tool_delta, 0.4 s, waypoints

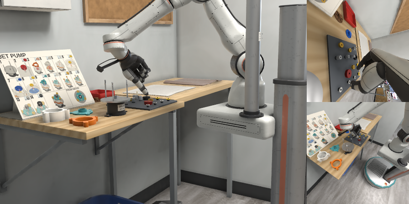R -48 247 1686, 56 83 7, -8 -3 100, 30, tips 21 31 177, 21 102 178, 9 61 106, -14 57 94, -30 56 85. Base. Camera 1174, 0 18 98, 100 2 0

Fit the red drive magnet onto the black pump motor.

R496508507533496549499t500500500i500500500m500500500r500500500l500500499
